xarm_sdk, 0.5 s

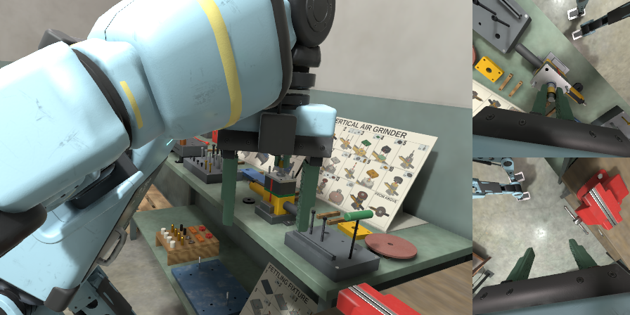R 344 -382 258, -1 -1 -100, 100 0 -1, 68. L 427 227 164, 0 1 -100, -86 52 1, 17. Base. Camera 314 -738 407, -2 97 -24, 100 3 7
right.set_servo_cartesian([344.1, -382.1, 258.1, -179.7, 0.4, 89.8])
right.set_gripper_position(528)
left.set_servo_cartesian([427.1, 227.1, 164.2, 179.4, 0.5, -121.1])
left.set_gripper_position(128)
base.move(0.0, 0.0, 0.0)

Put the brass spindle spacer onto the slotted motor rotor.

right.set_servo_cartesian([344.0, -382.1, 258.2, -179.7, 0.4, 89.8])
left.set_servo_cartesian([426.7, 227.7, 146.9, 179.4, 0.5, -121.1])
left.set_gripper_position(2)
base.move(0.2, 0.0, 0.0)
